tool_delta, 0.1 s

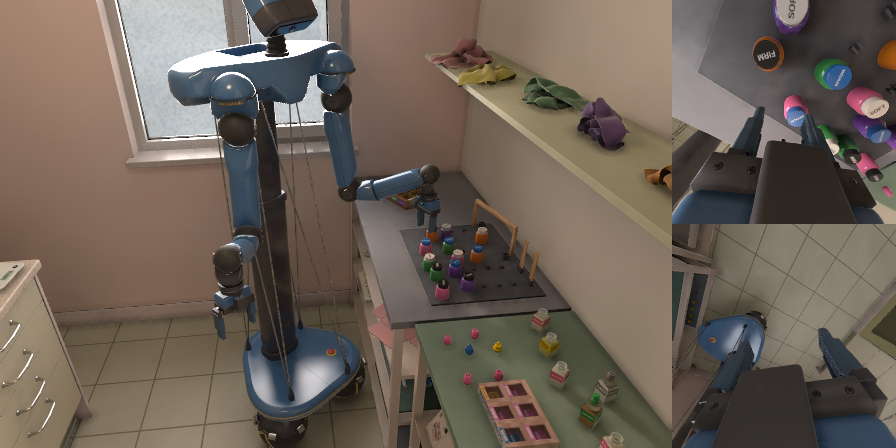R -306 955 1078, 0 100 -7, -70 -5 -71, 94. L 335 973 1658, 1 100 1, 54 0 -84, 54. Base. Camera 1947, -1 50 87, 100 2 0

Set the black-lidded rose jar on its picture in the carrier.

R500500500 L473549500500499500500 B500500500
